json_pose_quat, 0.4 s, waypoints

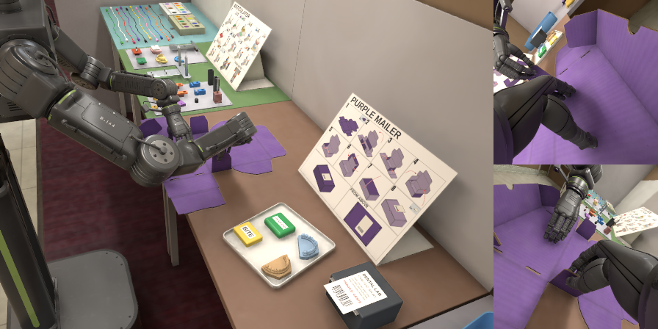R 530 -107 65, -10 9 -99, 7 99 9, 4, tips 12 30 105, 18 48 105, 3 45 105, -11 45 103, -23 48 92. L 439 43 14, 1 -2 -100, -20 98 -2, 81, tips 13 7 103, 18 -89 104, 3 -90 105, -11 -90 102, -24 -87 86. Base. Camera 164 -1087 807, 35 73 -59, 92 -39 6
{"right": {"position": [0.530, -0.107, 0.065], "rotation": [0.052, -0.035, -0.997, -0.045], "gripper": 0.004, "thumb": [0.012, 0.030, 0.105], "index": [0.018, 0.048, 0.105], "middle": [0.003, 0.045, 0.105], "ring": [-0.011, 0.045, 0.103], "little": [-0.023, 0.048, 0.092]}, "left": {"position": [0.439, 0.043, 0.014], "rotation": [0.006, -0.101, 0.995, -0.011], "gripper": 0.081, "thumb": [0.013, 0.007, 0.103], "index": [0.018, -0.089, 0.104], "middle": [0.003, -0.090, 0.105], "ring": [-0.011, -0.090, 0.102], "little": [-0.024, -0.087, 0.086]}, "base": [0.000, 0.000, 0.000]}

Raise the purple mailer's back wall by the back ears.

{"right": {"position": [0.531, -0.107, 0.063], "rotation": [0.051, -0.034, -0.997, -0.047], "gripper": 0.001, "thumb": [0.012, 0.033, 0.104], "index": [0.018, 0.042, 0.105], "middle": [0.003, 0.043, 0.105], "ring": [-0.011, 0.044, 0.102], "little": [-0.023, 0.043, 0.092]}, "left": {"position": [0.439, 0.043, 0.008], "rotation": [-0.002, -0.101, 0.995, -0.002], "thumb": [0.013, 0.006, 0.104], "index": [0.018, -0.090, 0.104], "middle": [0.003, -0.088, 0.107], "little": [-0.023, -0.088, 0.085]}}
